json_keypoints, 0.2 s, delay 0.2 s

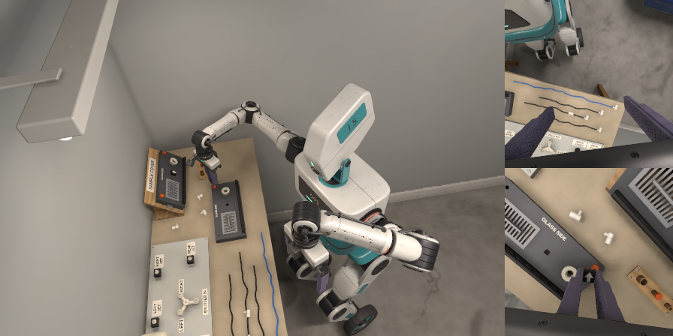R 369 -450 102, 0 0 -100, 21 -98 0, 21. L 360 239 397, 0 0 -100, 0 100 0, 128. Base. Camera 640 626 1384, -26 -61 -75, -86 51 -11
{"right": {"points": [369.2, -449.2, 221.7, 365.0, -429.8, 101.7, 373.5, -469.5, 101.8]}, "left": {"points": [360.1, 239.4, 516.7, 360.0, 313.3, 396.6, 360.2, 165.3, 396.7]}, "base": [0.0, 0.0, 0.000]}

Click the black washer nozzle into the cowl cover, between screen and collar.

{"right": {"points": [366.9, -399.2, 221.7, 368.6, -388.6, 101.7, 366.7, -408.8, 101.6]}, "left": {"points": [360.3, 240.0, 516.3, 360.2, 313.8, 396.2, 360.5, 165.8, 396.4]}, "base": [0.1, 0.0, 0.000]}
